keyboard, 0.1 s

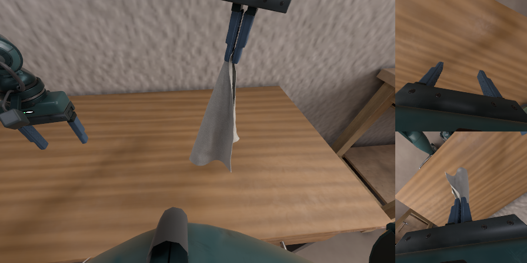R 62 114 306, -10 99 4, -93 -11 36, 3. L -329 313 284, 0 100 0, -98 0 -21, 81. Base. Head -7 45. Camera 1296, 0 70 71, 100 0 0

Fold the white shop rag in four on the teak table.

R> a6 r3 s5 e3 z2
